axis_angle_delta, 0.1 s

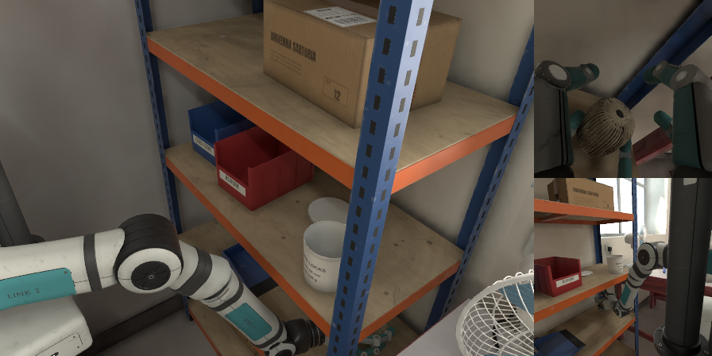R 394 762 97, 40 91 -11, 86 -41 -30, 96, tips 0 -57 147, 49 -16 146, 30 42 147, -32 51 147, -55 -22 147. Camera 685 142 947, -60 55 -57, 67 74 1

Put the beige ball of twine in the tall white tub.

position: 0.0 0.0 0.0; gripper: 10.1; thumb: 0.0 -0.2 0.0; index: 0.7 -0.2 0.0; middle: 0.5 0.6 0.0; ring: -0.3 -0.4 0.0; little: -0.1 0.4 0.0
